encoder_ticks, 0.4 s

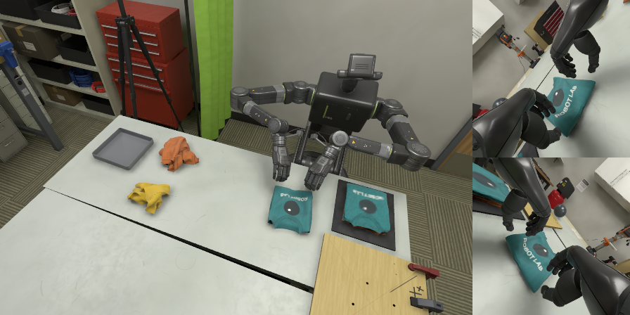R joints 109 61 -84 118 61 -55 34, 584 -191 85, 26 1 -97, 84 50 23, 29, tips 15 24 124, 21 68 125, 4 69 125, -12 70 122, -28 72 109. L joints 111 18 -87 106 46 -76 65, 578 -57 84, 26 1 -97, -87 43 -22, 29, tips 15 -25 124, 21 -69 125, 4 -70 125, -13 -70 122, -28 -72 109. Torso joints 101. Base. Camera 1385 -140 1026, -65 -21 -73, -34 94 2
3285,2741,1089,3395,2746,1424,2436,29,15,24,124,21,68,125,4,69,125,-12,70,122,-28,72,109,3308,2248,1058,3256,2568,1179,2793,29,15,-25,124,21,-69,125,4,-70,125,-13,-70,122,-28,-72,109,101,0,0,2048

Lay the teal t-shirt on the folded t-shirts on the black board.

3229,2737,1074,3388,2679,1464,2458,30,15,24,125,21,70,125,4,69,125,-12,70,122,-28,72,109,3261,2250,1032,3251,2508,1204,2807,29,15,-24,124,21,-69,125,4,-70,125,-13,-70,122,-28,-71,109,101,0,0,2048
